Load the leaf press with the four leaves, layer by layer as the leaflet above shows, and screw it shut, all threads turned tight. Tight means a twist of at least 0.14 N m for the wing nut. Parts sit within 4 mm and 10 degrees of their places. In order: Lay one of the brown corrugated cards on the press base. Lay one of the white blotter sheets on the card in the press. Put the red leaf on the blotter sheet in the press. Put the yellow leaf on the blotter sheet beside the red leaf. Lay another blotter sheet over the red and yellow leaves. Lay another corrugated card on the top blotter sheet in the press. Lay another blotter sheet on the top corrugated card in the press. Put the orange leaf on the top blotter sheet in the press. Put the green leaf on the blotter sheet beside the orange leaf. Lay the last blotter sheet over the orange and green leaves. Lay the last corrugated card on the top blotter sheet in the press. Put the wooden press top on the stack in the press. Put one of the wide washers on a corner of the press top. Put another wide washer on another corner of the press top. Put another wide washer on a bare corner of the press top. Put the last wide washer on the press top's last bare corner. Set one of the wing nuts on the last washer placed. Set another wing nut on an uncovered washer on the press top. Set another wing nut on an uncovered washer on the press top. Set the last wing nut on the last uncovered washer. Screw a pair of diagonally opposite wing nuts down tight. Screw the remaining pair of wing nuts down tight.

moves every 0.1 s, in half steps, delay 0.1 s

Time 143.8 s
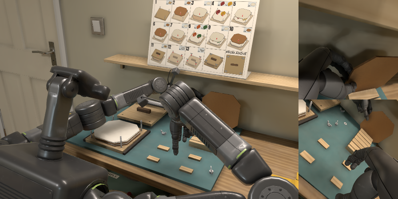C522 R524610432500600500534500594062t515508625i524586626m506586626r490540566l479539559e561594354 L559616518573555458450500413012t515467625i524440625m506440625r490460566l479461559e447605474

hold
L495498496
hold
hold
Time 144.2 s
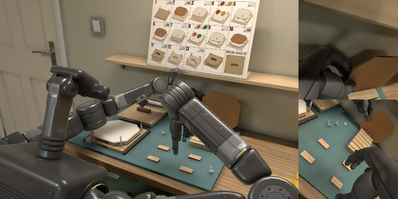C522 R524610432500600500534500594062t515508625i524586626m506586626r490540566l479539559e561594354 L559616518573555458450500413012t515467625i524439625m506439626r490460566l479461559e447605474

hold
hold
Lt500494500i500504501m500506500
L494498497
Lt500494500i500506500m500506500
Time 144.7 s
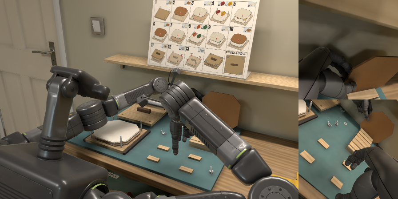C522 R524610432500600500534500594062t515508625i524586626m506586626r490540566l479539559e561594354 L559616518573555458450500413005t515463625i524442626m506444626r490460566l479461559e447605474

Lt500499499i500507499m500506499
L490494499t500496498i500503499m500502499
L485490502t501488496i499504498m499504497r500499498l500500498
L474482508t502480493i498506497m499506496r500500497
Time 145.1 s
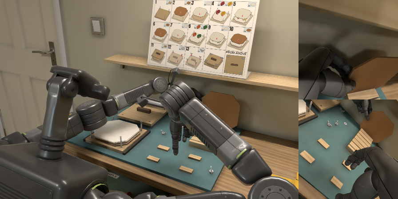C522 R524610432500600500534500594062t515508625i524586626m506586626r490540566l479539559e561594354 L559615519573555458450500413000t515462624i524446625m506447625r490460565l479461559e446605475

L459474516t502479492i498508496m499508495l500500497
L441472526i498510496r500500497
L424478536r500500497l501499498
L412486543t502482493m500509496r500500497l501499498e416502559
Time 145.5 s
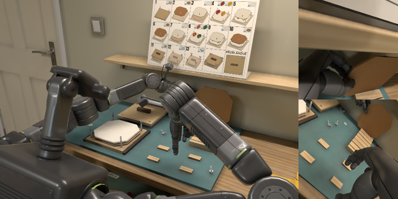C522 R524610432500600500534500594062t515508625i524586626m506586626r490540566l479539559e561594354 L548611524573555459451500413000t515460624i524446625m506446625r491460561l479460556e433604486

L404492549r500500497l500499498e415502553
L402492550495500503500
L399490550490500506500r499499497l500500498
L396484536483500510500
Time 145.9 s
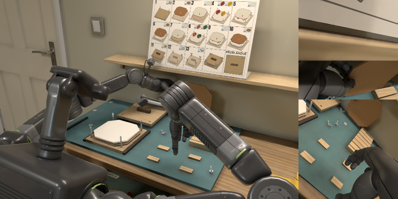C522 R524610432500600500534500594062t515508625i524586626m506586626r490540566l479539559e561594353 L528610535572555457451496413000t515460624i524446625m507446625r490460558l479459553e415605496

L399478513475500516500l500499498
L405470482467500523500
L411462452458500528500r500498499e451456502
L413460432454498533500
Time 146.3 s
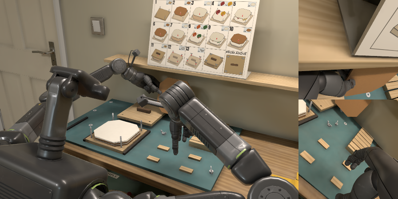C522 R524610432500600500534500594062t515508625i524586626m506586626r490540566l479539559e561595353 L508605533564554445454469416000t515460624i524446625m507447625r490459557l478459552e402599499

L414458425453498535500
L414462425453498535500
L417466430455498534500
L420478439457498533500
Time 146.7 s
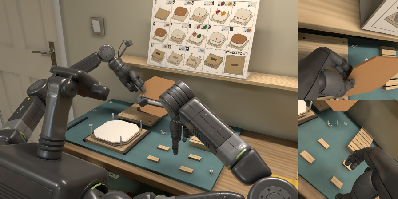C522 R524610432500600500534500594062t515508625i524586626m506586626r490540566l479539559e561595353 L490597517554547430468434431000t515460624i524446625m507447625r490457556l478459551e394592498

L421492450457496533500e476486498
L424506463460494534500
L427514468462494535500
L429520471464494534500
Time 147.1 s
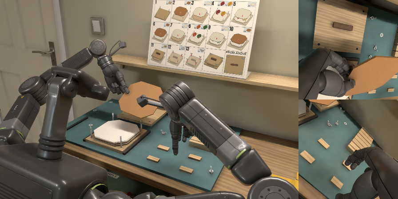C522 R524610432500600500534500594062t515508625i524586626m506586626r490540566l479539559e561595353 L474597508547538420490412453000t515460624i524446625m507447625r490457556l478459551e387591498

L430522473463492532500
L431522475463492532500
L433520476465494531500
L445518480472496527500e477510499
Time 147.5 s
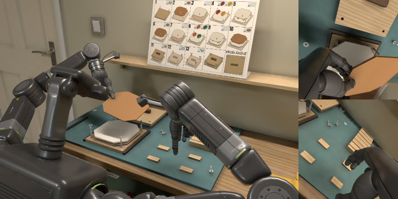C522 R524610432500600500534500594062t515508625i524586626m506586626r490540566l479539559e561595353 L460601503544527414513404477000t515460624i524446625m507447625r490457556l478459551e380595499

L462512485479496519500
L478504489488498511500
hold
hold
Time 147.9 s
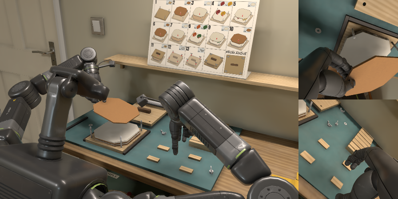C522 R524610432500600500534500594062t515508625i524586626m506586626r490540566l479539559e561595353 L454603501544522413523403487000t515460624i524446625m507447625r490457556l478459551e377595499

L499498498
hold
hold
L496510497502500499500
L495526496505500497500
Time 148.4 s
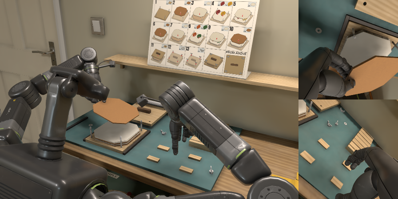C522 R524610432500600500534500594062t515508625i524586626m506586626r490540566l479539559e561594353 L454604501544522413522403486000t515460624i524446625m507447625r490457556l478459551e377596499

L494544497
L495554498503500498500
L497554499
L499544498
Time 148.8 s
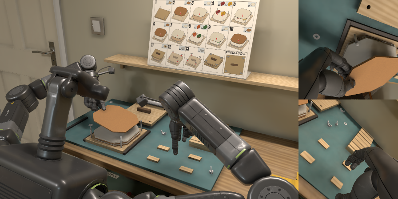C522 R524610432500600500534500594062t515508625i524586626m506586626r490540566l479539559e561595353 L454615501544524413521404484000t515460624i524446625m507447625r490457556l478459551e372601500

L499528498
L497516499
L497506499
L499502498
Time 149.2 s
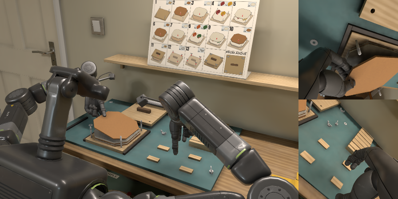C522 R524610432500600500534500594062t515508625i524586626m506586626r490540566l479539559e561594353 L454619501544524413521404484000t515460624i524446625m507447625r490457556l478459551e371603500

hold
hold
hold
Rt500506500i499495500m500494500 L500496496512500505500t501490497i499505498m499505498
Rt500511500i499490500m500489500 L501496493522502511500t500499500i500501500m500501500
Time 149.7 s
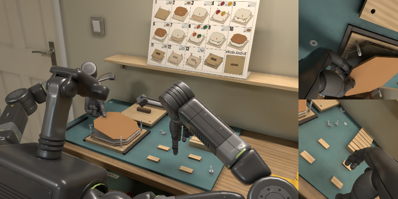C522 R524610432500600500534500594060t515510625i524584626m506584626r490540566l479539559e561595353 L454620501543527414522404481000t515460624i524446625m506446625r490457556l478459551e371603500

Rt500512500i500489500m500487500 L502496492529504516500t500501500i500499500m500499500e513464495
R498498501t500501500i500500499m500499500 L502498492533504518500t500501500i500498500m500498500
R494500515t500501499i500499499m500499499r500500499 L502496492536504519500t500502499i500498499m500498499
R489502534500502500500t500503500i500495500m500497500r500500501 L501498493537504521500t500503500i500497500m500498500
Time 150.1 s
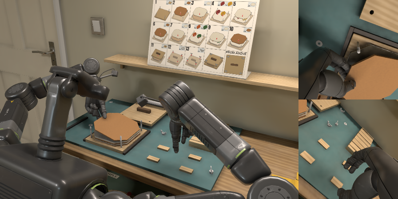C522 R524610433500600500534500594045t515517624i524578625m506576626r490540566l479539559e561594355 L454620499536551422533415459004t515463624i524444625m506444625r490457556l478459551e374596499

R479504565500504500500i500496501r500500501 L499500494536504519500t500509500i500492500m500492500r500500503l500501501e517454490
R471506592500504500500i500496500m500497500 L499500494534504520500t500513500i500487500m500487500r500501504l501503503e515444482
R467506608500504500500t500502500i500499500r500500499 L497500495534504520500t500513500i500487500m500487500r500503504l500502505e516442480
R465508614500506500500t500501500i500499500r500500499 L495500496533504518500r500502505l500501504
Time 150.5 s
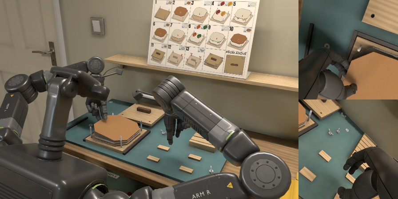C522 R519611451500600499536501593035t515522625i524572625m506571625r490540566l479539559e560588372 L454622499525573437542433439029t515475624i524431625m507431625r490459560l479461555e377585495

R464506615502506499500r500501500 L487498501526504513500m500496500r500501505l501500503e505472488
R464508615502506499500r500500501 L479500507516502507500r500499503l501500502e492488493
R465508616502506499500 L480498509506500503500r500500502e489496497
R465510616502506499500 L485494506r500500502l500500502
